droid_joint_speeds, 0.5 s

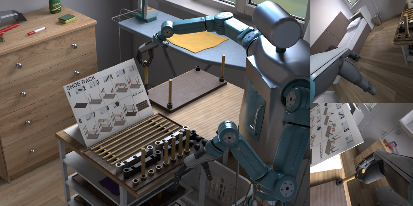R joints 54 85 -60 72 87 -41 3, 459 -652 206, 2 -3 -100, 96 -27 3, 6, tips 16 36 124, 24 54 125, 6 61 125. L joints 22 28 3 128 28 -106 15, 444 311 234, 0 0 -100, -100 0 0, 96, tips 15 12 123, 21 -106 124, 4 -106 125. Torso joints 389. Base. Camera 811 1601 1362, -15 -84 -52, -98 17 0

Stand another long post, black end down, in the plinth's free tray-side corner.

[-0.08, 0.03, -0.05, 0.07, -0.06, 0.17, 0.10, 1.00, 0.000, 0.000, 0.000, 0.000, 0.000, 0.000, 0.000, 0.000, 0.000, 0.00, 0.00, 0.00, 0.00, 0.00, 0.00, 0.00, 0.00, 0.000, 0.000, 0.000, 0.000, 0.000, 0.000, 0.000, 0.000, 0.000, 0.000, 0.000, 0.000, 0.000]
